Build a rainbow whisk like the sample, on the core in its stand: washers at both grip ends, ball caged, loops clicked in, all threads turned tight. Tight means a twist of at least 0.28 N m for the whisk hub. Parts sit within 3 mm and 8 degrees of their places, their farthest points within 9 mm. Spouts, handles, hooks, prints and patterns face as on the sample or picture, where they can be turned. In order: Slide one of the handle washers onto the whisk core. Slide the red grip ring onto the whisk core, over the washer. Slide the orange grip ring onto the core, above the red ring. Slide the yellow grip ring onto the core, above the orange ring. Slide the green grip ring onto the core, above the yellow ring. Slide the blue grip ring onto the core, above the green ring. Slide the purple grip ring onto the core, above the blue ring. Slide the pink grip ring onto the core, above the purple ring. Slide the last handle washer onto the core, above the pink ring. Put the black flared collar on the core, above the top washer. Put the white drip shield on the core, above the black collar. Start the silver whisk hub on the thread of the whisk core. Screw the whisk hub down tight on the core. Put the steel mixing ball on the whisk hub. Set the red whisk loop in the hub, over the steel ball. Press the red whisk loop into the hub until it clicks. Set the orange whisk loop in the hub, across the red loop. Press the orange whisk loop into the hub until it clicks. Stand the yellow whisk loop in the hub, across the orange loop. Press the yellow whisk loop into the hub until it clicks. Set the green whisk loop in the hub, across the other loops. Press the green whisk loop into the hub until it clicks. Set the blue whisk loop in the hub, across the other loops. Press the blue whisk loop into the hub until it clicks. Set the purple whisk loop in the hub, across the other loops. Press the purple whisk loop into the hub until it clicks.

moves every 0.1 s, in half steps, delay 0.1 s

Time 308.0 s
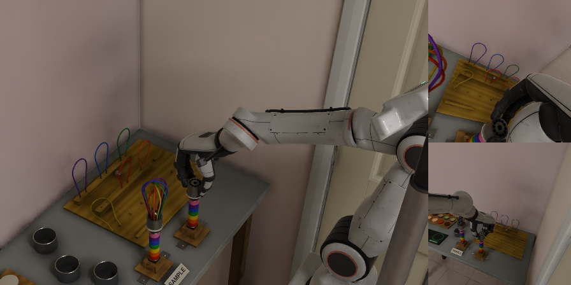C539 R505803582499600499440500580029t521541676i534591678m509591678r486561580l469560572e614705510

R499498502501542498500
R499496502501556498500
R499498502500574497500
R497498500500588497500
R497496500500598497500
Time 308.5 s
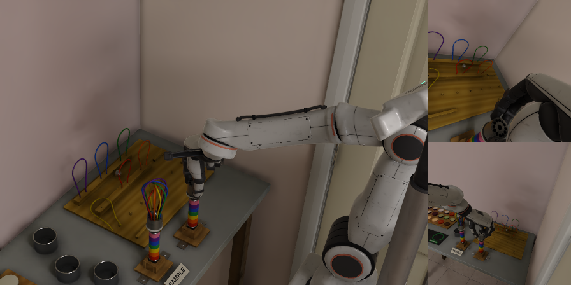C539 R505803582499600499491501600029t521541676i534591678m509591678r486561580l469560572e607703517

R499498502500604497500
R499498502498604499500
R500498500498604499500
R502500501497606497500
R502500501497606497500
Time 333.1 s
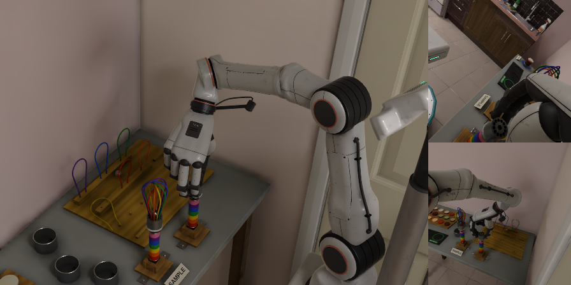C539 R504803583499600500465499406033t522539676i534593678m509593678r486557594l470556585e576706543

Rt500505499i500498499m500498499r500500499
R501500498500530500500t501515496i499495498m500494497r500500496l500500497
R501500498500574500500t502522495i499493498m499491497l501500496
R504498498500598500500t502519495r500500496
R504496498502604501500t503520495i498491498m499491497r500500496l501501496
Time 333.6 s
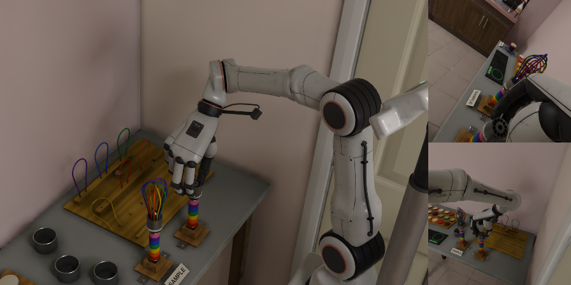C539 R504804583501600499435500424029t521542676i534591678m509592677r486557590l470556581e581704539

R504498498503598503500t503522494i498489497m500489496r500500496
R504498498503586503500r500501496l501501497
R503498500503578503500t503523493i498488497m500488496r500501496l500501497
R501498498503566503500r499501496l500501497
R501498498503552503500
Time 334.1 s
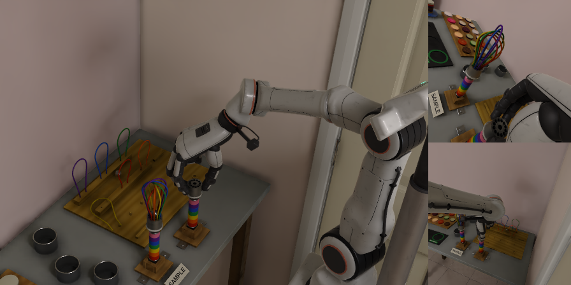C539 R505804582500600498400500496028t521542676i533591678m509591677r486558584l470558576e598702518

R501498498503548500500r499501497l500501497
R503498500503546500500
R503498500503544500500
R501498498503540500500r500502498l500501499
R500498500502536501500
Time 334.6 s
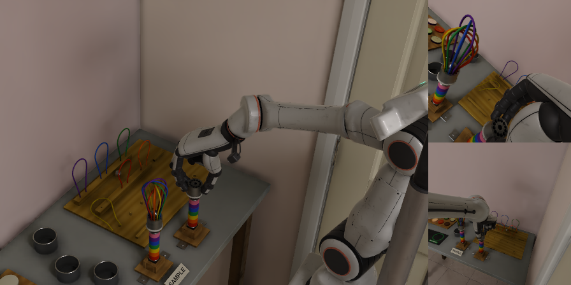C539 R505804582500600499408500538028t521542676i533591678m509591677r486559581l469559573e607704509

R500498500500536500500
R500498500501536498500
R500498500501536498500
R501498498501536498500
R501498498501538498500
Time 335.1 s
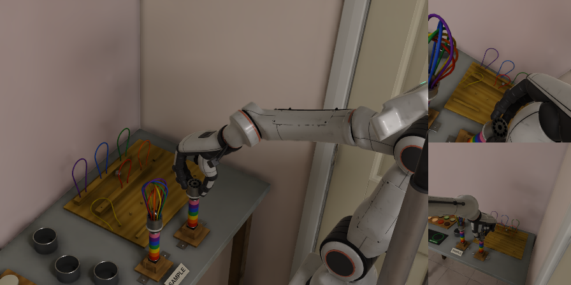C539 R505804582499600499426500567028t521542676i533591678m509591677r486560580l469560572e612704509

R500498500501540498500
R500498500501542498500
R500498500500542500500
R500498500500546500500
R500498500500562497500
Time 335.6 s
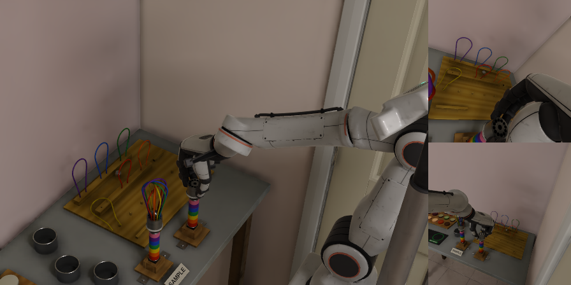C539 R505804582498600499457500590028t521542676i533591678m509591677r486560580l469560572e613704513

R500498500500578497500
R497498500500592497500
R499498502498602499500
R499498502498604499500
R500498500497606497500
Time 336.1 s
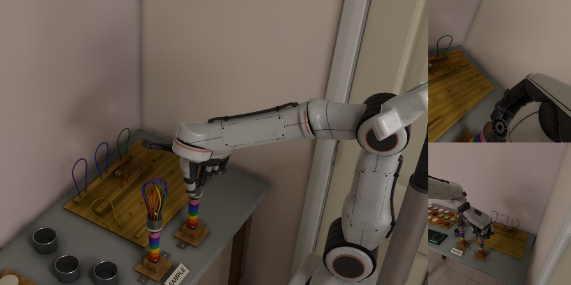C539 R504804582498600500536501593028t521542676i533591678m509591678r486560579l469560572e594702522

R500498500497606497500
R500498500497608497500
R503498500496608499500
R503498500496608499500t508523493m499486495r500501500
R503498497497608500500
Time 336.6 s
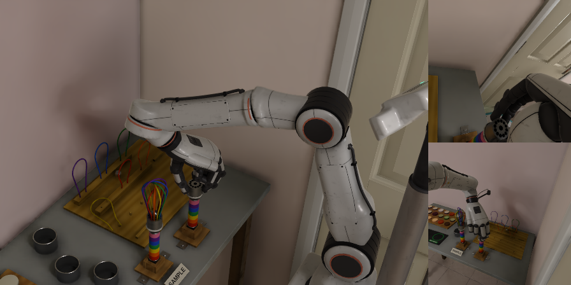C539 R504804583499600501598500522028t515542676i534590678m509593678r486560579l469560572e567707532

R503498500500472500500t513524494
Rt516524494i498491497
hold
Rt505524492i498488496m500489495
R502498501
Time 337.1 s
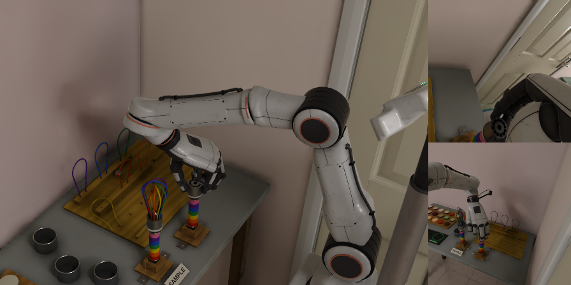C539 R504804583500600501597500524028t523541676i534591678m508590678r486561580l469560572e565708533

hold
hold
R503498500500514500500t504529491i498486495m500488495
R503498500499528502500t505535488i497483494m500485493
R502498501499532502500m499484493
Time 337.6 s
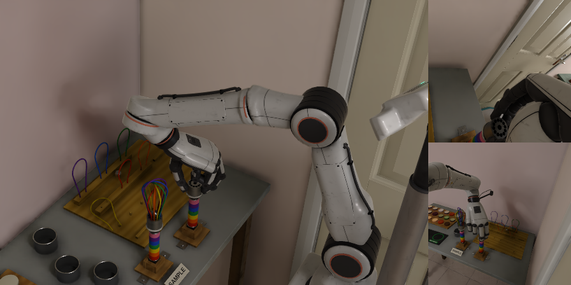C539 R504804583500600501598500517028t521541676i534590678m509590677r486561580l469560572e564708534

R502498501500532500500t507536488m499483493
R503498500498534499500t509535488i497483495
R503498500497534500500t512536488
R503498500499534502500
R504498498499532502500t517536488i497485495m499480492
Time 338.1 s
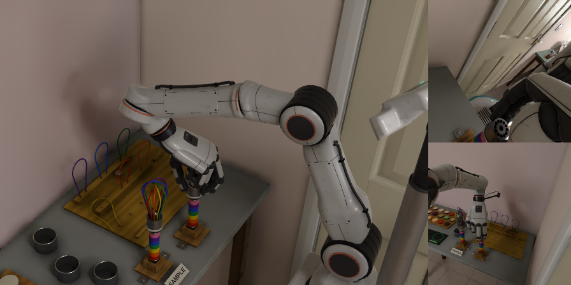C539 R504804583500600500599500488027t513542676i534588677m509592678r486561580l469560572e560710538

R503498497499522502500
R501498498t521537487
hold
Rt522537487
R503498500500506500500
R503498500500516500500t522537487i496484495
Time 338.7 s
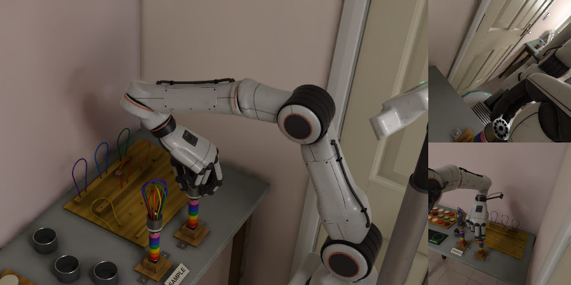C539 R504804583500600500597500477027t513542676i535589677m508591678r486561580l469560572e559711540

R503498500499528502500
R504498501499532502500
R504498501499534502500t523537486i496482493
R503498500500534500500
R501498498500532500500t517537486i496484494
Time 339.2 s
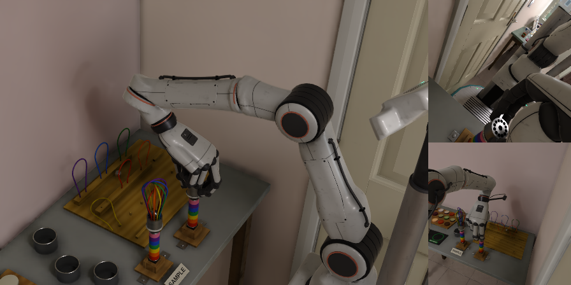C539 R504804583500600500591500459027t519542676i535588678m508591678r486561580l469560572e558712543

R501498498499522502500
R503498500
hold
R503498500500504500500
hold
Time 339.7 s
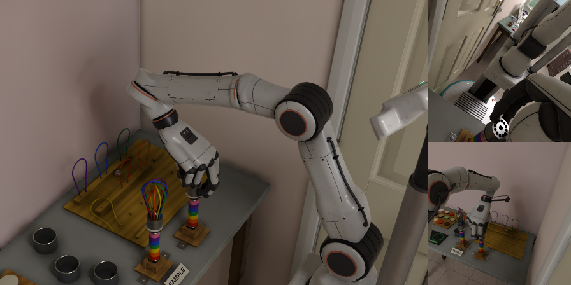C539 R504804583500600499585500447027t519542676i535588677m509592678r486561580l469560572e558713544

R501498498500508500500t519537486m499480491
R501498498500518500500
R503498500500530500500
R503498500500536500500
R503498500500534500500
R501498498502524501500t509534487
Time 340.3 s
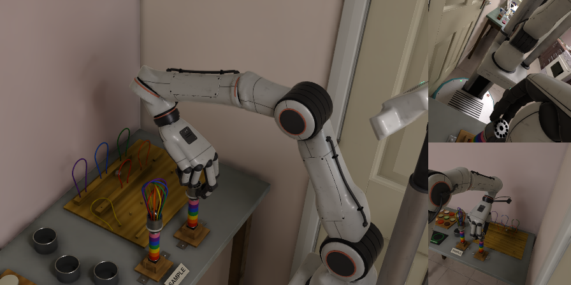C539 R505804583501600500576499435024t528543676i534586677m508592678r486561580l469560572e559713546

Rt487520492i499491497m500483494
R499496502500502503500t485511496
Rt486511496i499491498
Rt487512496i499489497m500485494
R496498502m500484494
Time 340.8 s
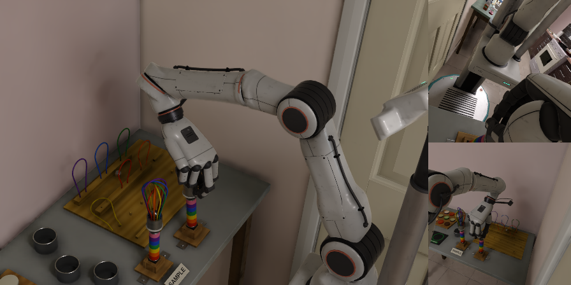C539 R505804583500600499568500427000t538568668i532580675m508584676r486561580l469560572e560713547

Rt488514495i499487496
R496498502t491513495m500484493
Rt491503499i499494498m500491496r500499502l501499502
R497500503t489483505i500508500m501504499r500497509l501497507
Rt487469507i501515502m501513501r500498507l501498507
Rt486466507i502516502m501515501r500498510l500498504
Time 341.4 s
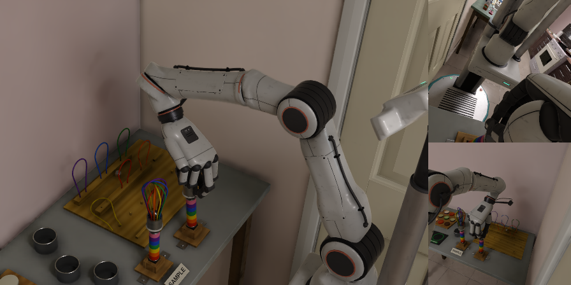C539 R505803583500600500568500427000t537566670i532584676m509585676r486558585l469557577e560713546

Rt483461507r500499507l500499502
Rt481461506m500504500r500498504l500500502
Rt485482501r500500502l501500502
Rt498503500m500499500l501500502
Rt504511500l500500502
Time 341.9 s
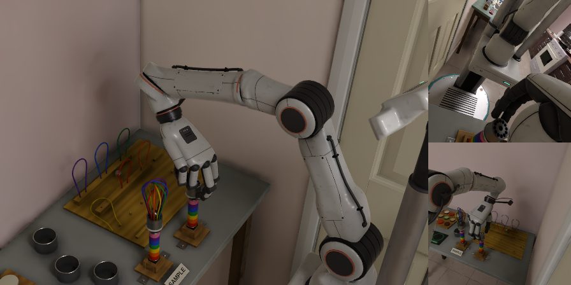C539 R504804583500600500568500427054t516522677i534597678m509598678r486557593l469557581e559713547

Rt506511499l500500502
hold
Rt501503500l501499501
Rt500501500l501499501
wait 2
R501500498500502500500
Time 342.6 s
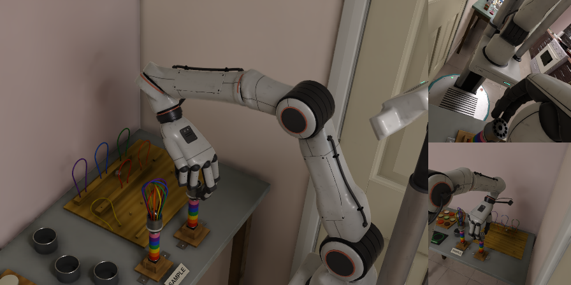C539 R504804583500600500569500427041t521535677i534597678m509598678r486557594l470555584e560713547

R501500496t500503500i500496500m500497500
R501500498500508500500t500505500i500494500m500495500
R503498500500512500500i500494500m500495500
Rt500504500i500494500m500495500
R501498498500502500500t500499500i500498500m500495500
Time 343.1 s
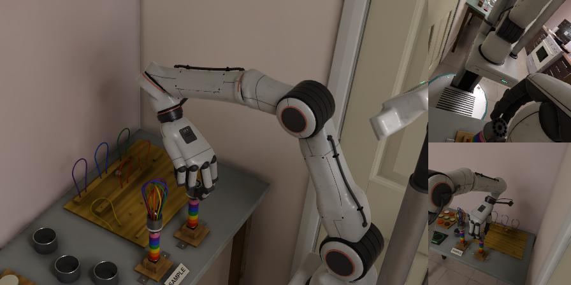C539 R504804583500600500564500423032t521539677i534592679m509593678r486557594l470555584e560713547

R501498498t500501500i499498500m500499500
Rt501515496i498492497m499495497r500500498l500500499
R503498500500498500500t503528492i498487496m499490495r500500496l500500496
R503498500500484500500t503527492i498487496r500500496l501501496
R501498498500468500500t503527492i498486496m500488496r500500496l501501496
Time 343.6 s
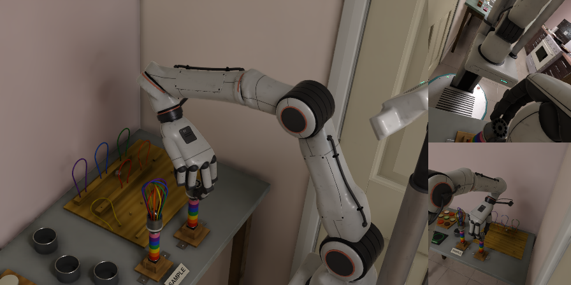C539 R504804583501600500565499424028t521541676i534590678m509591677r486557591l470556582e560713547

R501498498500462500500t503528491i498484495m500487495r500500496l501501496
R501498498500460500500t501530490i498483494m500487495r500500496
R503498500500460500500t499534488i497481493m500486494r499501496l500501497
R503498500502460501500t496536487i497479493r499501496l500501497
R503498503503460500500t493536487r500501496l500501497
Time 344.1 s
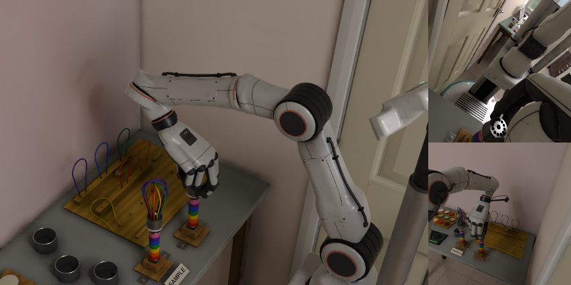C539 R504804582500600499587500451027t530541676i534591678m509588677r486557585l470557576e558713544

R503496503501460498500t490535487r500501496l500501497
R503496503500458500500t488535487m500489495
R502498501500460500500t487535487r499502498l500501498
R502498501501472498500t485534487
hold
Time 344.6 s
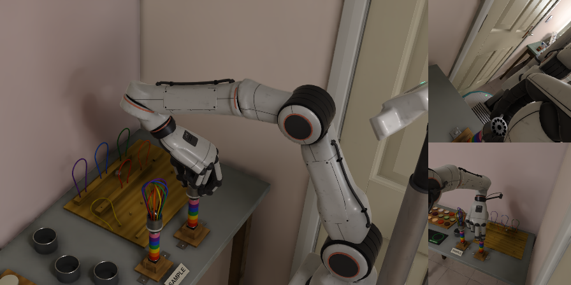C539 R504804583500600499599500483026t530542676i535590678m508589677r486559580l469559572e559711540

Rt488534487i496481493m500485494r500502499
hold
R503498500502502501500
R503498500502516501500
R503498500502530501500t490534487i497482494
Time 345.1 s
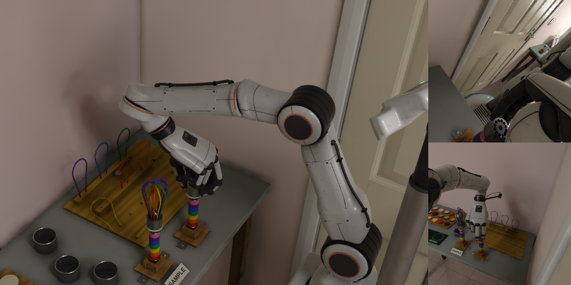C539 R504804583501600500598499482026t525542676i534589678m508591677r486561579l469559572e559711539

R501498498499538502500
R503498497499540502500
R503498497500540503500t496533488m501481493
R501498498502536501500
R503498500502522501500
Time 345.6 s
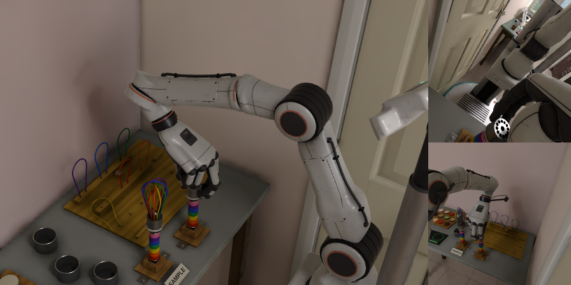C539 R504804583500600500585500448027t515542676i534587678m509594678r486561579l469559572e558713544

Rt504533488i497486495m499479492
R501498498500500503500
Rt506534488
Rt505526492i497490496m499484494
Rt501509498i499497499m500494498
Rt499500500i500501500m500501500
Rt500499500i500501500
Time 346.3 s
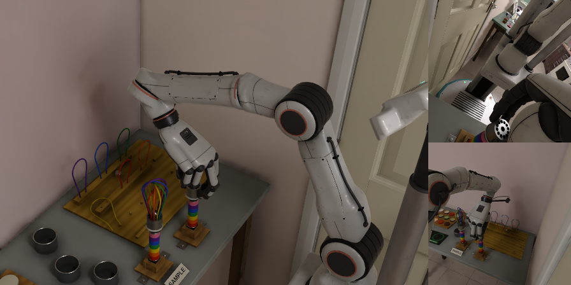C539 R504804583500600500582500442027t514542676i535586677m509594678r486561579l469559572e559713545

Rt500499500i500502500m500502500
Rt500498500i500502500m500502500
Rt501495500i500507500m500505500r500499502l500499502
Rt504495500i499510500
Rt506497500i499508500m500501500r500497508l500499506
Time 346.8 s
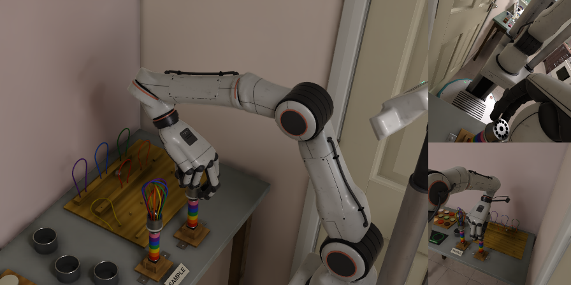C539 R504804582500600500582500442038t514537676i535593678m509599678r486560580l469559573e559713545

Ri499503501m500498500r500498506l502496506
Rt503500501l501498508
Rt502500501i500499500r500500503
Rr500500503l500501504
Rr500500503
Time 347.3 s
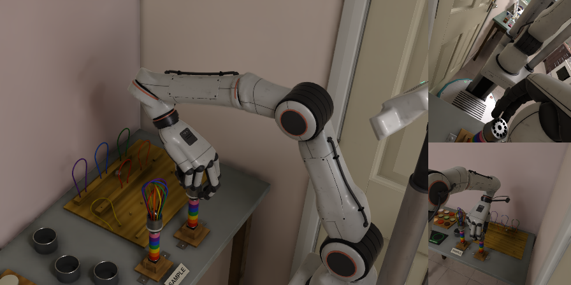C539 R504804583500600500582500442042t520535677i534598678m509598678r486558588l469556582e559713544

Rr500500503l501500502
R503498500500496500500r500500503
R502498501500480500500l501499501
R500498500500462500500r500499502
R501498498500452500500
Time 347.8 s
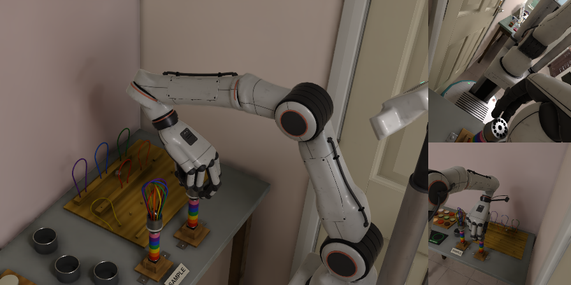C539 R504804583500600500587500451042t521535677i534597678m509598678r486558593l470555585e559713544

R503498497500450500500
R501496498500450500500
R501498498501454498500t501504500i500497500m499497500
R500498500501466498500t501506500i500495500m499495500
R503498500500482500500t500506500m500494500
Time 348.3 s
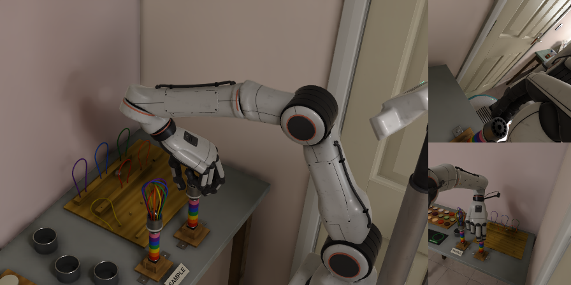C539 R504804582500600500600500494038t521537677i534596678m509597678r486557594l470555585e560710538

R503498500500492500500t500506500i500495500m500495500
Rt500500499i499500500m500494500
Rt501513496i499494498m500494497r500500498l500501498
Rt502527491i498488496m499489494r500500496l501500496
Rt504539486i498483494m499485492r500500496l501500496
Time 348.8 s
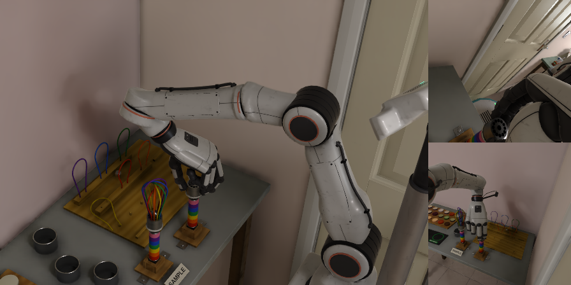C539 R504804582500600500600500500030t522541676i534592678m509591678r486557592l470556584e561710537

Rt503537487i498483495m499484493r500500496l501501496
Rt504535488r500500496l501501496
R503498500502510501500i497483495r500500496
R503498500502520501500r500501496l500501497
R502498501500526500500t504535487r499501496l500501497
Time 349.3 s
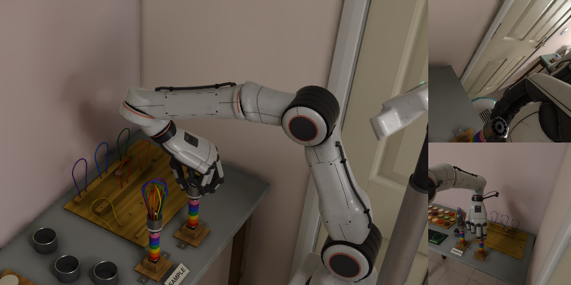C539 R504804582500600500600500495027t521543676i534592678m508591677r487557586l471556578e561710537

R502498501497526500500
R503498500499526502500r499501497l500501497
R504498498500526500500
R503498497500518500500
Rt512535488i497485495m499482493r500502498l500501499
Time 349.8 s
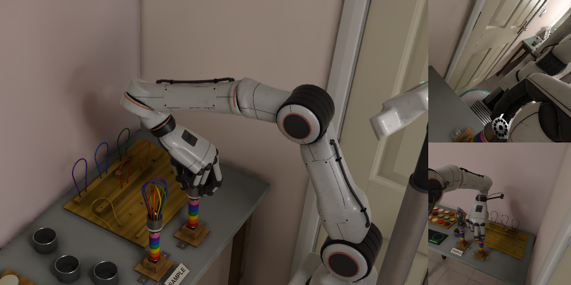C539 R504804583500600500596500472027t515543676i534590677m509593678r486558581l469558573e559712541

hold
hold
R503496497499492502500t514535487r499502499
R504496498499484502500t511527492i498489497m500486495r500501499
R504496498500488500500t503509498i499496499m500495499r500500499
R501498498t498500500i500501500m500501500r500499500
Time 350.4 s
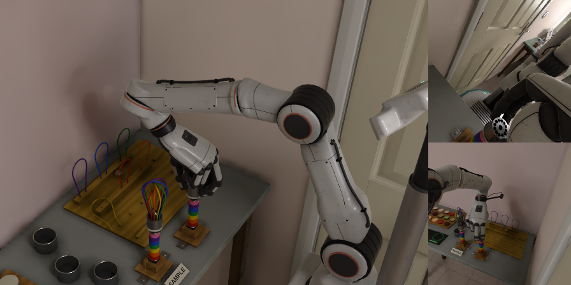C539 R504804583500600500597500478027t517543676i534590677m508592678r486561579l469559573e559711540

Rt498499500m500502500
Rt499499500i500502500m500502500
Rt499499500i500502500m500502500
Rt500494500i500506500m500506500r500499502l500499502
Rt503492500i499507500r500499505
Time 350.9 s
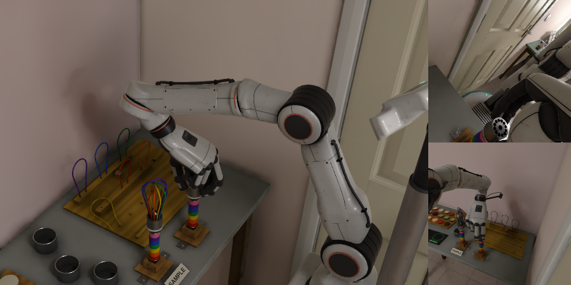C539 R504804582500600500598500479033t515540676i534594678m508596678r486559580l469559573e559711540

Rt505495500i499505500m500503500r500499505l501497507
Ri500501500m501499500r500499509l501499504
Ri500499500l502497505
R503486500t501501500r500499506l501498504
R503468500r500500503l501498504
